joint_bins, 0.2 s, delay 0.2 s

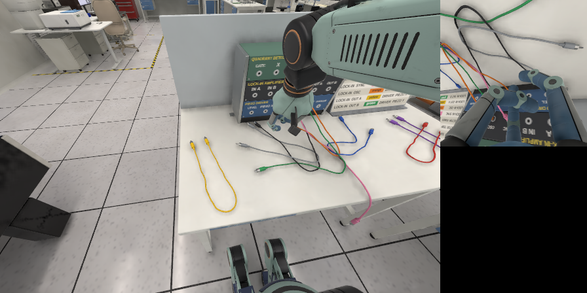R joints -1 -15 104 -15 64 -34, 416 -52 974, 24 -23 -94, 76 65 3, 27, tips 0 29 108, 16 9 146, -15 9 146. Torso joints 36. Base. Head -9 49. Camera 96 198 1276, 65 -10 -75, -15 -99 0

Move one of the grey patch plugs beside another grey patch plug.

130 128 131 140 119 181 48 128 128 128 128 128 128 128 128 128 128 128 128 128 128 128
